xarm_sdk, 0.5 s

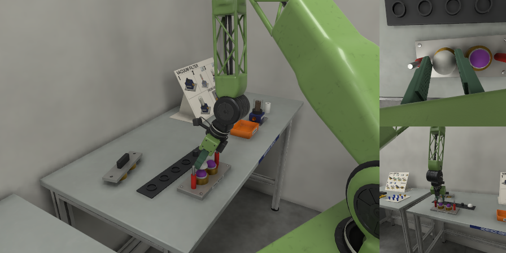R 654 -27 83, 35 25 -90, 58 -81 0, 42. Camera -52 465 611, 77 -49 -41, -54 -84 0
arm.set_servo_cartesian([653.9, -27.2, 82.7, -179.9, -25.5, 35.6])
arm.set_gripper_position(343)

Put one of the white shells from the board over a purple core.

arm.set_servo_cartesian([653.6, -26.8, 51.8, -180.9, -24.2, 36.0])
arm.set_gripper_position(302)
